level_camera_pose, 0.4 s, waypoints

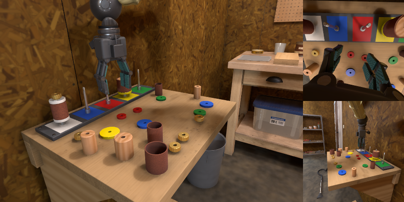R -126 182 600, -1 100 1, 78 0 62, 69. Base. Camera 1165, -2 37 93, 100 4 0
R469545400499600501578500562069 B500500500

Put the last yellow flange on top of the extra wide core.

R468561368499600501591500542069
